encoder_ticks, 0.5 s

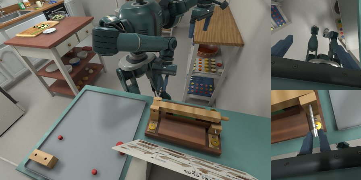R joints 113 28 -114 125 -96 94 -30, 387 -165 132, 28 -42 -86, -83 -55 0, 17. L joints 124 49 -91 124 -57 98 -102, 313 163 286, 0 0 -100, 0 -100 0, 110. Torso joints 415. Base. Camera 729 -515 613, -61 36 -70, 58 81 -10
3329,2365,746,3471,951,3118,1707,17,3460,2601,1017,3458,1398,3159,883,110,415,0,0,2048

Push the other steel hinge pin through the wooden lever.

3333,2388,737,3467,937,3114,1681,0,3460,2601,1017,3458,1398,3159,883,110,415,0,0,2048
